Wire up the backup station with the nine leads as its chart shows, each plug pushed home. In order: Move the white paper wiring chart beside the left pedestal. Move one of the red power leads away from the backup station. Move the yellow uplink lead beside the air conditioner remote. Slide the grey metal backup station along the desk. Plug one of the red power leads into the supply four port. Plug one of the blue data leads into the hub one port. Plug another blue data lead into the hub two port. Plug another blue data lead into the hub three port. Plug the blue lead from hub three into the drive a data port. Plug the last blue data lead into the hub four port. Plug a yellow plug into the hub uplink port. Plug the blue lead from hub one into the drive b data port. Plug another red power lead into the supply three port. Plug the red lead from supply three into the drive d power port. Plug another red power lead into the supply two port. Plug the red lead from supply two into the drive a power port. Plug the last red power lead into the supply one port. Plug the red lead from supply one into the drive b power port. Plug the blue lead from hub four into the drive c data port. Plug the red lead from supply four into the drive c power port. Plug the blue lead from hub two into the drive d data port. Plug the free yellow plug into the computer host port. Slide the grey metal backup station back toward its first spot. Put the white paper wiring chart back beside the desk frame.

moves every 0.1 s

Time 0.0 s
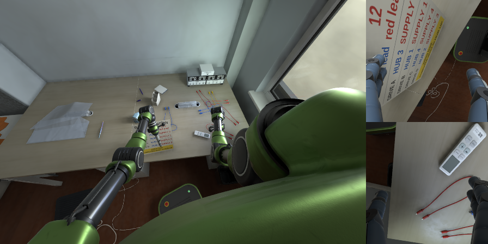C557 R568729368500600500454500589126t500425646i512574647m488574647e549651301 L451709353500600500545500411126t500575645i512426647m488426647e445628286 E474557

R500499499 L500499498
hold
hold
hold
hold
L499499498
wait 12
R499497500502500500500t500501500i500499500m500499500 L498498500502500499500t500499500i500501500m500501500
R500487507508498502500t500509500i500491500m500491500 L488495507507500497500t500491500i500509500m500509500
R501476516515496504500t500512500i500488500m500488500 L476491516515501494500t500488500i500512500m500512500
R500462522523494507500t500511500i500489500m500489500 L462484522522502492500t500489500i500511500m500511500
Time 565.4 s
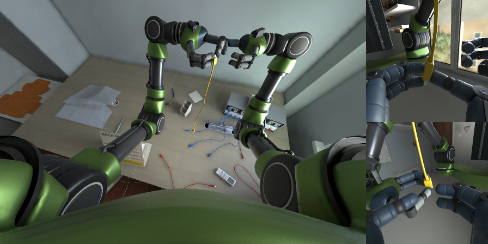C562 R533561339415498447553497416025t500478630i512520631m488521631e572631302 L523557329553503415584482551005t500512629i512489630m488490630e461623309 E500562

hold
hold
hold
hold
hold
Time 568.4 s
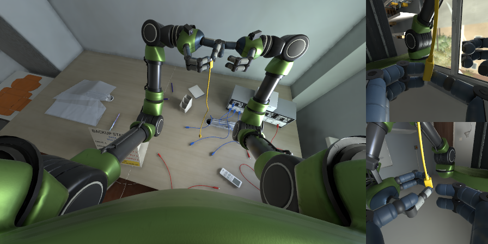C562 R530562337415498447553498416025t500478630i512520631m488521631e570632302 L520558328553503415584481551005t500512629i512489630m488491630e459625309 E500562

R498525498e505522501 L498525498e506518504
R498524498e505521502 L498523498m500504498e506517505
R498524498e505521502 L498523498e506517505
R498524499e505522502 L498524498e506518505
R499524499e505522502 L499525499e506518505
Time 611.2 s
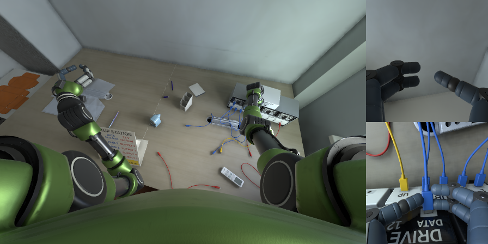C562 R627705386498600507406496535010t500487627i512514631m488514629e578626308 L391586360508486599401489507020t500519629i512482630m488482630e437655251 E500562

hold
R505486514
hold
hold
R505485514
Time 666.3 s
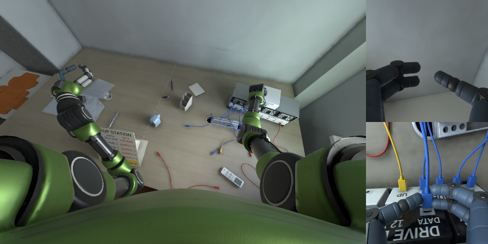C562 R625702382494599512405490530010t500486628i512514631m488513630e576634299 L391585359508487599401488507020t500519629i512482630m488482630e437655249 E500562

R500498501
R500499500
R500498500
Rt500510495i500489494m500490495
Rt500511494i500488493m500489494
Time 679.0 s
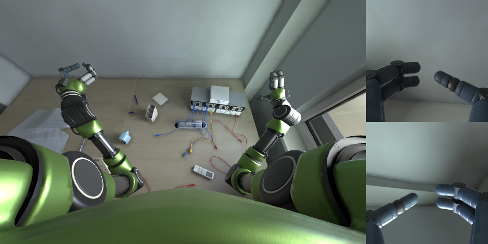C562 R613606377492462592466414462025t500479630i512520631m488520631e566654259 L394586363508487599401489507020t500519629i512482630m488482630e440655254 E500562

R505471485498494541500
R502467479494496540500
R499470475490498538500
R497484474484501535500
R496502477479504533500
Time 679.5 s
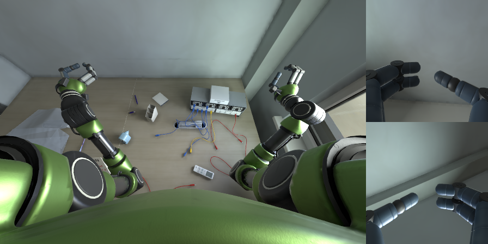C562 R614595369509474596525407473025t500479630i512520631m488520631e572653264 L394586363508487599401489507020t500519629i512482630m488482630e440655254 E500562

R497524483475507531500
R498542490473509528500
R497558496473510526500
R496566500473509523500
R493572502474508521500
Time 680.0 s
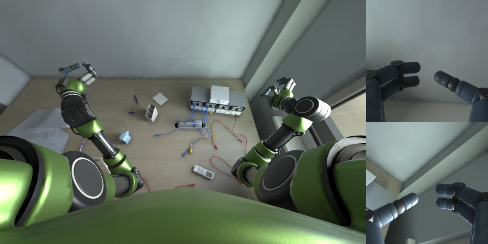C562 R613616365524521595562422502025t500479630i512521631m488520631e573652266 L394586363508487599401489507020t500519629i512482630m488482630e440655254 E500562

R490572502476507519500
R486573501477506517500
R484573499477505515500
R481572497477505513500
R478571494478504512500
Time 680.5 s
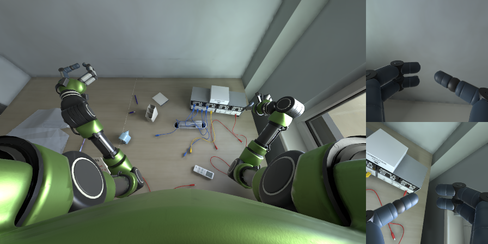C562 R607650365522560577581445520025t500479630i512521631m488520631e569653265 L394586363508487599401489507020t500519629i512482630m488482630e440655254 E500562

R476570491479504511500
R474569487479503511500
R473568484479503510500
R472567481479502509500
R470566477479502507500
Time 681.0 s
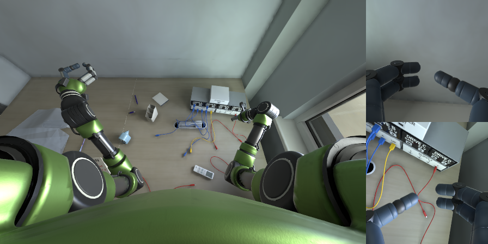C562 R597679360514583554589465530025t500479630i512521631m488520631e565654262 L394586363508487599401489507020t500519629i512482630m488482630e440655254 E500562

R469564473480501507500
R469562469480501506500
R469560466480501505500
R469558463480501504500
R470555460481500504500
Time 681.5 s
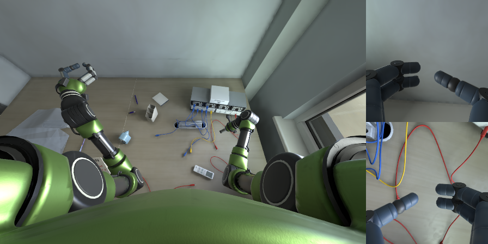C562 R583709346507597525592484536025t500479630i512521631m488520631e561655259 L394586363508487599401489507020t500519629i512482630m488482630e440655254 E500562

R471551458481500504500
R473546457482500503500
R477538461485500502500
R481531467488500501500
R489519478492500501500
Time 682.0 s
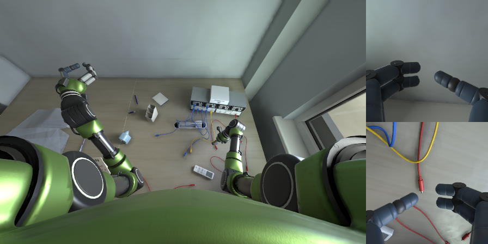C562 R570732326503600496592498538025t500479630i512521631m488520631e559655255 L394586363508487599401489507020t500519629i512482630m488482630e440655254 E500562

hold
R499501497
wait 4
R501499499
hold
R501499499
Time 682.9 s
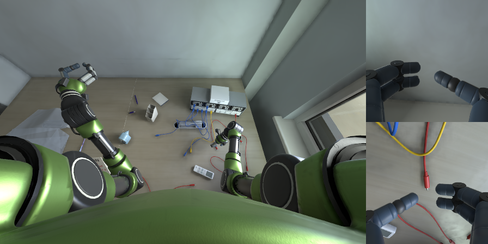C562 R569734323503600493592500539025t500479630i512521631m488520631e559655255 L394586363508487599401489507020t500519629i512482630m488482630e440655254 E500562

hold
hold
R500510499
R500521498
R500527498
R500527498
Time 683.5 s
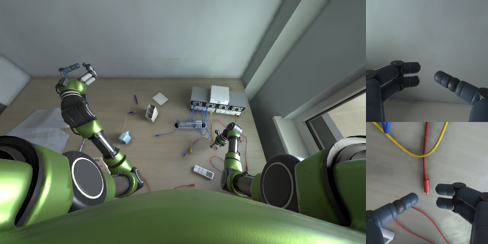C562 R569739323503600492592501539025t500479630i512521631m488520631e560655257 L394586363508487599401489507020t500519629i512482630m488482630e440655254 E500562

R500522499
R500518499
R500513498
R500510498
R501506499
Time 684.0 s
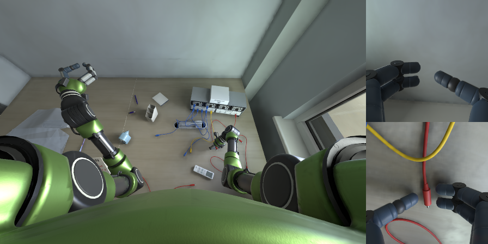C562 R569748323503600492592500539025t500479630i512521631m488520631e561655260 L394586363508487599401489507020t500519629i512482630m488482630e440655254 E500562

hold
hold
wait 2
Rt500504500i500495500m500495500
hold
Rt500504500i500495500m500495500
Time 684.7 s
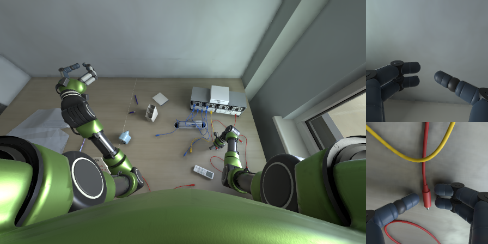C562 R569749323502600493592501539019t500481629i512517630m488517631e561655260 L394586363508487599401489507020t500519629i512482630m488482630e441655254 E500562

Rt500504501i500495500m500495500
Rt500504501i500495500m500495500
Rt500504501i500495500m500495500
Rt500504501i500495501m500495500
Rt500499500i500500501m500495499
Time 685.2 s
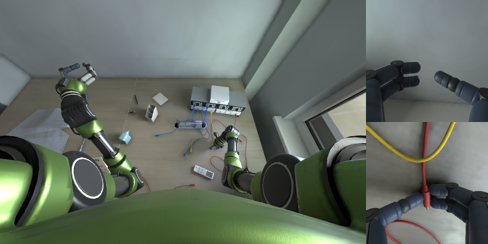C562 R569749323502600493592501539009t500486629i512512631m488511631e561655260 L395586363508487599401489507020t500519629i512482630m488482630e441655255 E500562

Rt500502498i500498498m500498498
Rt500508495i500494496m500494496
Rt500514491i500490494m500491494
Rt500514491i500490494m500490494
Rt500513492i500489494
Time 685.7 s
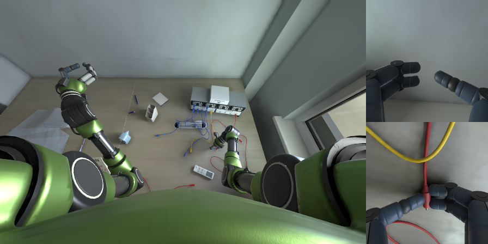C562 R569749323503600493592500539004t500489627i512510630m488510630e561655260 L394586363508487599401489507020t500519629i512482630m488482630e440655254 E500562

Rt500512493
Rm500489494
Rt500508496i500491496m500492496
Rt500507497i500492496m500493496
hold
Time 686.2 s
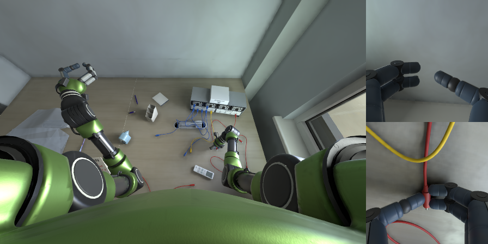C562 R569749323503600493592500539005t500488628i512510630m488509630e561655260 L394586363508487599401489507020t500519629i512482630m488482630e440655254 E500562

R500498499t500508496
R502493499501501500500
R507489497501502500500
R514487493502503500500
R522487489503505500500
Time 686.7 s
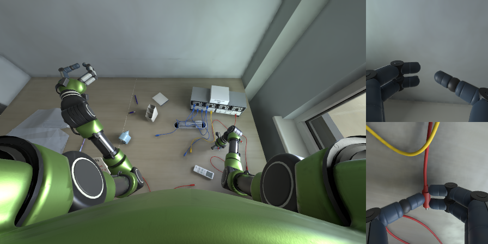C562 R572745322502600494593500536005t500488628i512510630m488509630e560655257 L394586363508487599401489507020t500519629i512482630m488482630e440655254 E500562

R530487486504507501500
R536488484505509501500
R538488483505509501500
R538487482505509501500t500509495i500491495m500492496
R537484481505509501500t500511494i500490494m500491495
